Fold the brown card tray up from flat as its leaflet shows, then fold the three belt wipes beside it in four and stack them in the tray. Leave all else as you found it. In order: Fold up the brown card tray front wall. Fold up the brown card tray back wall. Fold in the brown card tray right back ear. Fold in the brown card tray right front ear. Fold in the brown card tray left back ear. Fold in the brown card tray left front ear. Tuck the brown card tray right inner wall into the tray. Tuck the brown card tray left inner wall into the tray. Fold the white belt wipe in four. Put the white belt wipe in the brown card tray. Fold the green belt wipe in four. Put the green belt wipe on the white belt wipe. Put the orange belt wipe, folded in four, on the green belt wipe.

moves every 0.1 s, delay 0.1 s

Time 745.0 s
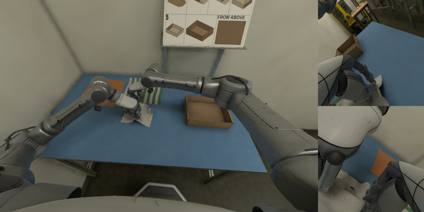C550 R466630373497600498401497513000t515531633i523545632m507547633r489551632e567570327 L465630345502600507400501510000t521438628i525425634m505459630r489441632e378602291 E505550

R503480499t503531488 L502481498499500500500t501480487
R503480499499499499500t503531488e500486503 L502481498t501480487
R503480499t503530488e500485503 L502481497t501480487
R503480499500498500500t503530488 L502481497t501480487
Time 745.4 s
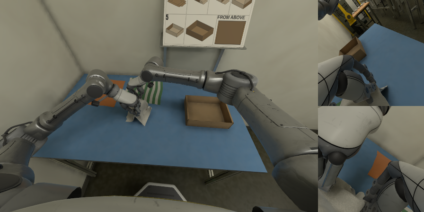C550 R467622373498600497401499512000t516531633i523545632m507547633r489551632e568564329 L465622344501600506400501509000t521438628i525425634m505459630r489441632e377599294 E505550

R503480500500498500500t503530488 L502481498500500501500t501480487
R504481500t503530488 L502481498t501480487
R503480500500499499500t503530488 L502482498t501480487
R503481499t503530488 L502483498499500500500t501480487e503495508
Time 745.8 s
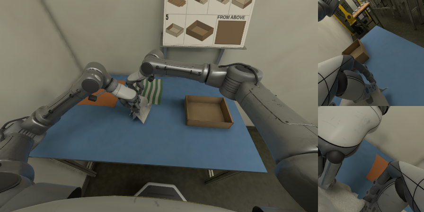C550 R468614373498600497401499510000t516531633i523545632m507547633r489551632e569559329 L466614344500600506400500509000t521438628i525425634m505459630r489441632e377595297 E505550

R502485499500499499500t503530488 L501486498t501480487
R502490499t503530488 L502490498t501480487
R502495500500499500500t503530488 L501495498t501480487
Rt503530488 Lt501480487
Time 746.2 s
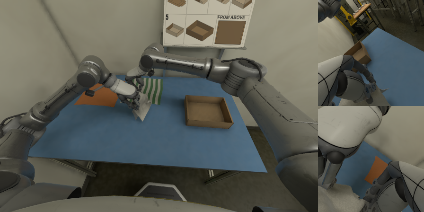C550 R468609372500600497400500509000t516531633i523545632m507547633r489551632e569557330 L466609344501600505400500509000t521438628i525425634m505459630r489441632e377593299 E505550

Rt503530488 Lt501480487
Rt503530488 Lt501480487
Rt503530488 Lt501480487
Rt503530488 Lt501480487
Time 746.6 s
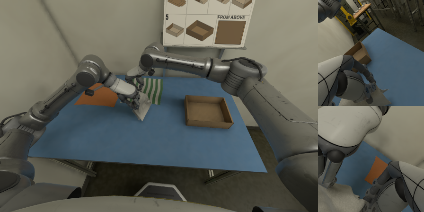C550 R468609372500600496400500509000t516531633i523545632m507547633r489551632e569557330 L466609344500600505400500509000t521438628i525425634m505459630r489441632e377593299 E505550

Rt503530488 Lt501480487
Rt503530488 Lt501480487
Rt503530488 Lt501480487
Rt503530488 Lt501480487
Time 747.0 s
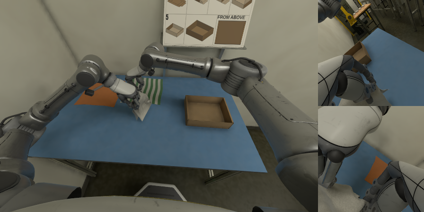C550 R468609372500600496400500509000t516531633i523545632m507547633r489551632e569557330 L466609344500600505400500509000t521438628i525425634m505459630r489441632e377593299 E505550

Rt503530488 Lt501480487
Rt503530488 Lt501480487
Rt503530488 Lt501480487
Rt503530488 Lt501480487
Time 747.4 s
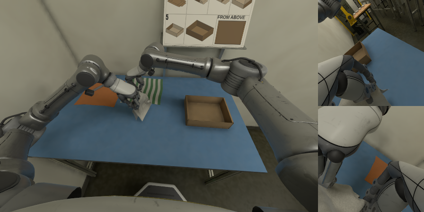C550 R468609372500600496400500509000t516531633i523545632m507547633r489551632e569557330 L466609344500600505400500509000t521438628i525425634m505459630r489441632e377593299 E505550

Rt503530488 Lt501480487
Rt503530488 Lt501480487
Rt503530488 Lt501480487
Rt503530488 Lt501480487
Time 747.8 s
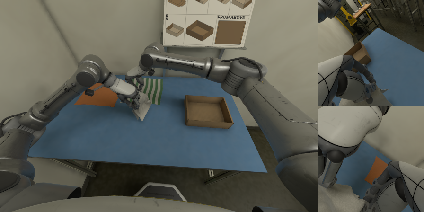C550 R468609372500600496400500509000t516531633i523545632m507547633r489551632e569557330 L466609344500600505400500509000t521438628i525425634m505459630r489441632e377593299 E505550

Rt503530488 Lt501480487
R503499500t503530488 L503500499t501480487
R509500501501500500500t503530488 L509501500t501480487
R517501503t503530488 L517502501499500500500t501480487
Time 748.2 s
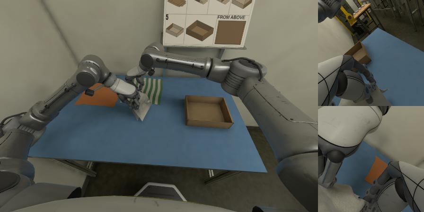C550 R469609373500600496400500509000t516531633i523545632m507547633r489551632e570557330 L467609344501600505400500509000t521438628i525425634m505459630r489441632e379594300 E505550

R526502504502500500500t503530488 L525502503t501480487
R531502505503500500500t503530488 L531503505499500500500t501480487
R533503506503500500500t503530488 L532504505498500500500t501480487
R532504506t503530488e523501494 L532504504t501480487
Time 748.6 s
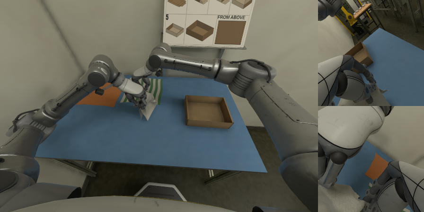C550 R479610375500600499400500509000t516531633i523545632m507547633r489551632e580558328 L477611346500600503400500508000t521438628i525425634m505459630r489441632e387596307 E505550

R532503505502499500500t503530488 L532503505499500500500t501480487
R533503505503499499500t503530488 L533503504499500500500t501480487
R533504504t503530488 L533505503499501500500t501480487
R533505503502500500500t503530488 L533505502t501480487
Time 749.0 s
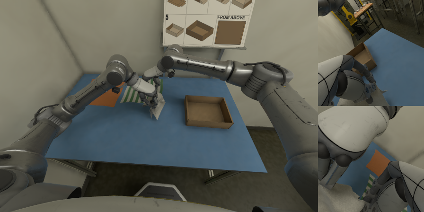C550 R492613377500600502400500509000t516531633i523545632m507547633r489551632e590559325 L490613348500600500400500508000t521437628i525425634m505459630r489441632e399597314 E505550

R533506502t503530488 L532505501t501480487e529509510
R533506501t503530488 L532506500t501480487e529509509
R533506501t503530488 L533507499t501480487
R532507501t503530488 L533507498t501480487
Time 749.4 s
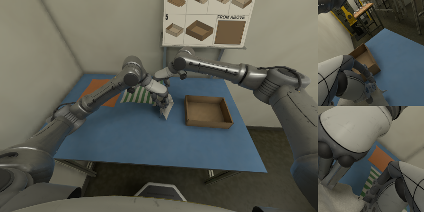C550 R506615378500600504400499509000t516531633i523545632m507547633r489551632e600561320 L504615349499600500400499509000t521437628i525425634m505459630r489441632e410600319 E505550

R532507501t503530488e517501491 L532507499t501480487
R533507500t503530488 L532507499t501480487
R533506500t503530488 L532506498t501480487
R532505499t503530488 L532506497t501480487
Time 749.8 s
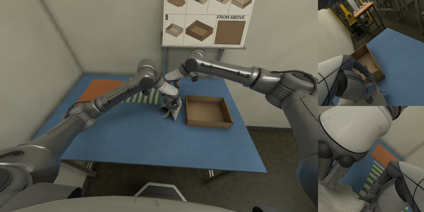C550 R519619378500600504400499509000t516531633i523545632m507547633r489551632e608561315 L517619349499600500400499509000t521437628i525425634m505459630r489441632e421601321 E505550

R532505499t503530488 L532505497t501480487
R532504498t503530488 L532505496t501480487
R532504497t503530488 L532505495t501480487
R532504497t503530488 L532504495t501480487
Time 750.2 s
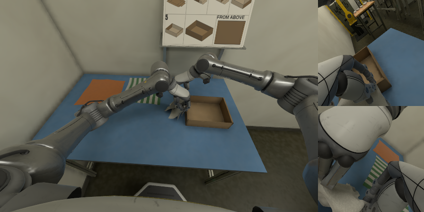C550 R533621377500600504400499509000t516531633i523545632m507547633r489551632e616562310 L531621349499600500400499509000t521437628i525425634m505459630r489441632e432601323 E505550

R532505497t503530488e514500489 L531505495500500499500t501480487
R531506498t503530488e512500490 L531507496t501480487
R530507497t503530488e512501489 L531507496t501480487
R529507497t503530488 L529507495t501480487e523496503
